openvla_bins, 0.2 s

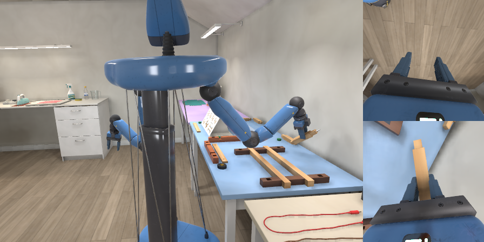R 726 83 1373, 40 81 43, 62 -58 52, 29. L -498 197 1694, -15 93 34, -99 -15 -2, 60. Base. Camera 1371, -3 -97 -23

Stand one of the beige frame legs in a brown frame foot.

128 110 124 128 128 128 1 128 110 124 128 128 128 163 128 128 128
